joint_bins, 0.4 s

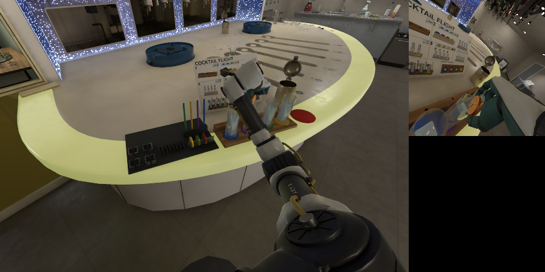R joints 35 43 88 -5 -94 51, 484 -617 212, 9 -24 -97, 35 -90 26, 29, tips 15 16 124, 15 76 125, 7 45 62, -10 43 55, -22 42 50. Torso joints 405. Base. Head -35 41. Camera 65 -55 595, 60 -43 -67, -58 -81 0

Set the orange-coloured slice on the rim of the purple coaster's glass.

117 128 129 128 135 136 38 128 128 128 128 128 128 128 128 128 128 128 128 128 128 128 128 128 128 128 128 128
